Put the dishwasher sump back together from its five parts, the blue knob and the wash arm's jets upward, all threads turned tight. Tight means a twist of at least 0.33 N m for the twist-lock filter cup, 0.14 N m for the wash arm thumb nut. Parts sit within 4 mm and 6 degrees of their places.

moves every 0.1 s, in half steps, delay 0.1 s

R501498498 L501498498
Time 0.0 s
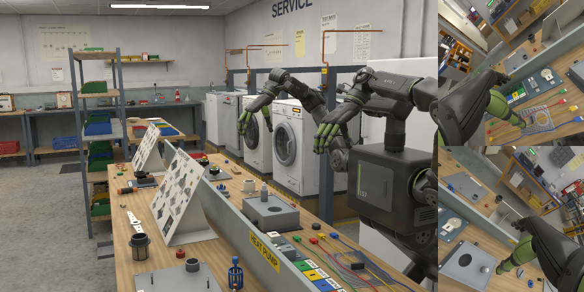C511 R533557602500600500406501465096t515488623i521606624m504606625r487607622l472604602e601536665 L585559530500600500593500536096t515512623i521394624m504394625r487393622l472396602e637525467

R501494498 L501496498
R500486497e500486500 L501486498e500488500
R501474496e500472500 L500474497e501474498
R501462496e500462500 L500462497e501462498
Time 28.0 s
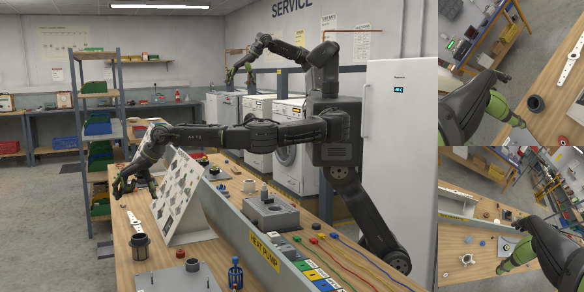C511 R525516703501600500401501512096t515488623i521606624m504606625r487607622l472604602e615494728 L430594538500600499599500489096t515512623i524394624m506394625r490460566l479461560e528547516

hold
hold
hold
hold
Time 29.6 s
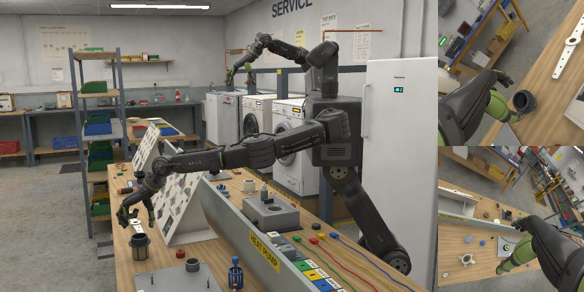C511 R525516703501600500401501512096t515488623i521606624m504606625r487607622l472604602e615494728 L429618539500600500599500488070t515496624i524411626m506411625r490460566l479461560e527558519

L503530500503498500500
L503536500
L503530500500500500500
L503528500e495508512
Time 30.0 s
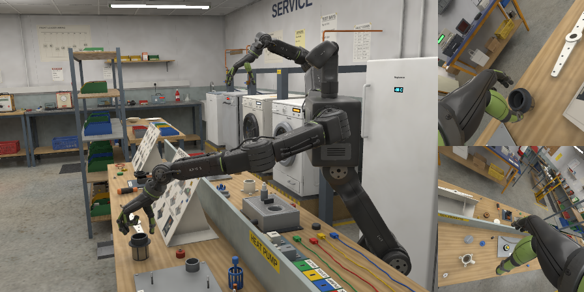C511 R525516703501600500401501512096t515488623i521606624m504606625r487607622l472604602e615494728 L429625539500600501599500489070t515496624i524411626m506411625r490460566l479461560e527561520

L503522500t500496500i500504500m500505500
L503512500500502500500
L504504501500504500500t500496500i500504500m500505500
L502498501500502500500t500496500i500504500m500505500
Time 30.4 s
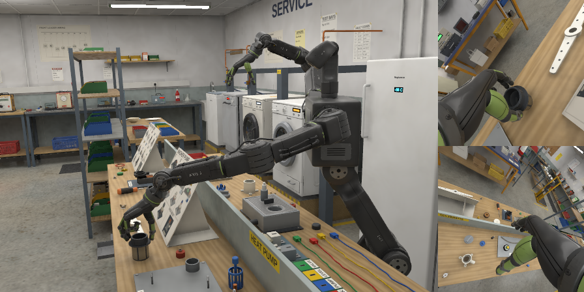C511 R525516703501600500401501512096t515488623i521606624m504606625r487607622l472604602e615494728 L430629539500600500599500487063t515493625i524414626m506415625r490460566l479461560e527563522

L503496500500498500500t500496500i500505500m500505500
Lt500496500m500505500
L503498500500502500500t500496500i500505500m500505500
L502498501500502500500t500496500i500505500m500505500
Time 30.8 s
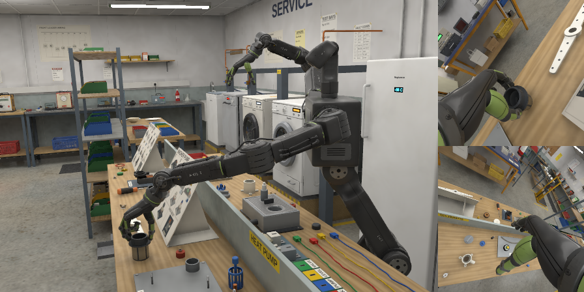C511 R525516703501600500401501512096t515488623i521606624m504606625r487607622l472604602e615494728 L430629539501600500599500488054t515489625i524419626m506420625r490460566l479461560e527563522

L503498500502498501500t500496500i500505500m500505500
Lt500501500i500505500m500499500
L503498500500498500500i500502500m500499500
Lt500492499i499503499m500504499r500500499l500500499
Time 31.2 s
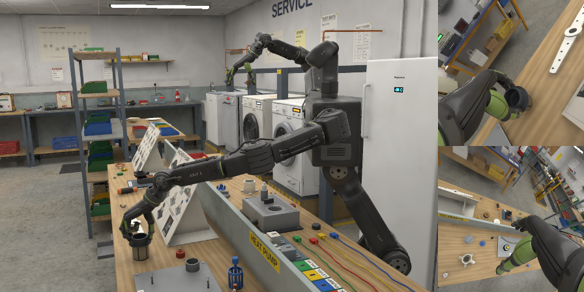C511 R525516703501600500401501512096t515488623i521606624m504606625r487607622l472604602e615494728 L430629539500600501599500488051t515489625i524424626m506422626r490460566l479461560e527563522

Lt501482498i499507499m500509498r500500497l501500497
L503492500t502475496i499510498m500512497
L503470500t502477496r500500497
L503440500t501477496i499512498m500512497r500500497l501500497
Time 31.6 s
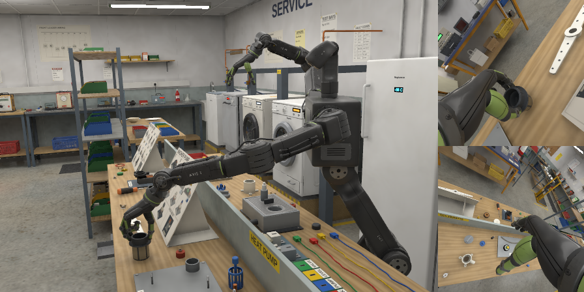C511 R525516703501600500401501512096t515488623i521606624m504606625r487607622l472604602e615494728 L430628539501600501599500488047t515486624i524424625m506423625r490460564l479461557e527563522

L502406501500496500500
L502382501r500500497
L503370503500496500500r500500497l500500498e502438488
L503368500500494500500
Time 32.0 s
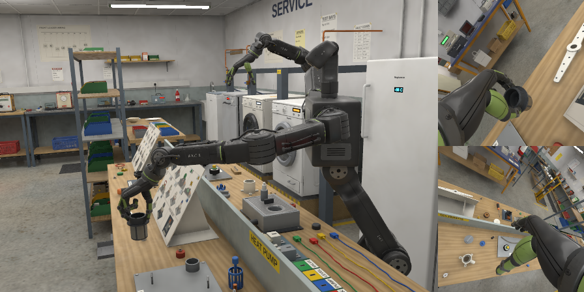C511 R525516703501600500401501512096t515488623i521606624m504606625r487607622l472604602e615494728 L430608539500600501600500490047t515486624i524425625m507424625r491460560l480461555e528555518

L502368501500494500500t502477496m499512497r500499497l500499498
L503370503500494500500
L508370506500494500500
L518372513500494500500r499499499l500499499e502442510
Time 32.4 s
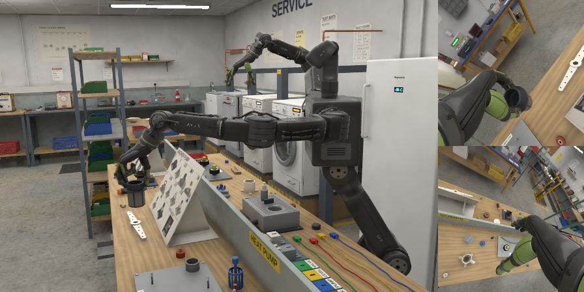C511 R525516703501600500401501512096t515488623i521606624m504606625r487607622l472604602e615494728 L430580539500600500600500495047t515486624i524425625m506424625r491459557l479460552e528543517

L536380525500494500500e511440499
L556390536500494500500e521450487
L576414550500494500500r500499499l500499499e529462475
L591438560501494498500e533472470
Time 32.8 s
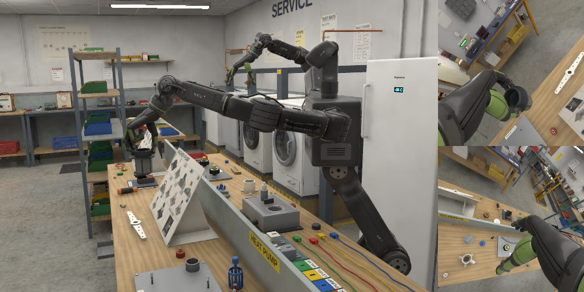C511 R525516703501600500401501512096t515488623i521606624m504606625r487607622l472604602e615494728 L439555545499600500600501499047t515486624i524425625m506424625r490458557l479459552e531531516

L600464567501494498500e534480468
L606482570501496498500
L609494572501496498500
L609498575501496498500
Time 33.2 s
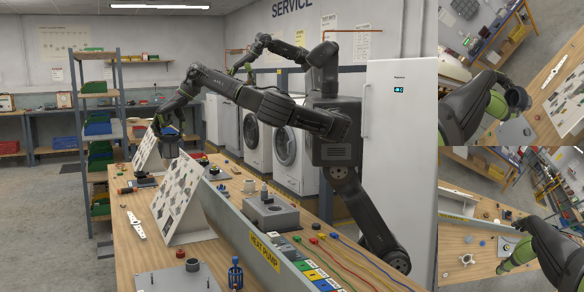C511 R525516703501600500401501512096t515488623i521606624m504606625r487607622l472604602e615494728 L461549559499600500600501503047t515486624i524425625m506424625r490458556l478459551e538526509

L609500575501496498500
L609500575501496498500e505482504
L609510572500494497500e500478510
L606524570500494497500e492482516
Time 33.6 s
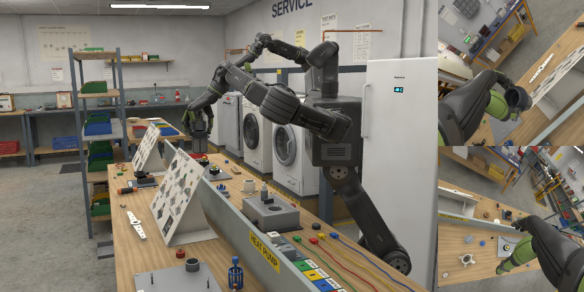C511 R525516703501600500401501512096t515488623i521606624m504606625r487607622l472604602e615494728 L484549573499600500600501507047t515486624i524425625m506424625r490458556l478459551e541524507

L595552564503494497500e483494520
L582578555501494498500e476506522
L557602537500494497500e472520521
L536610522500496497500e472534515
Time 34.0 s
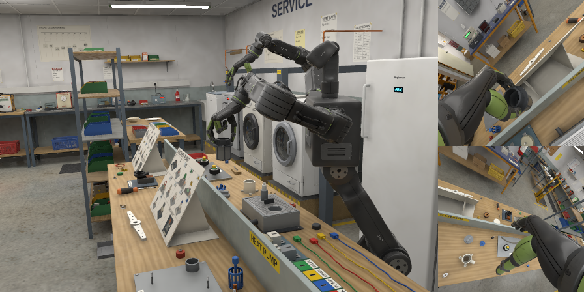C511 R525516703501600500401501512096t515488623i521606624m504606625r487607622l472604602e615494728 L503562585498600499599502512047t515486624i524425625m506424625r490458556l478459551e538522511

L518592510e480534509
L509566502501498498500
L504532498
L504508498
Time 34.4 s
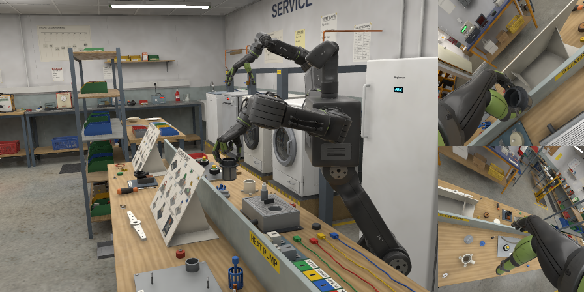C511 R525516703501600500401501512096t515488623i521606624m504606625r487607622l472604602e615494728 L506580587500600500599500514047t515486624i524425625m506424625r490458556l478459551e533528514

hold
hold
hold
hold
L500498497
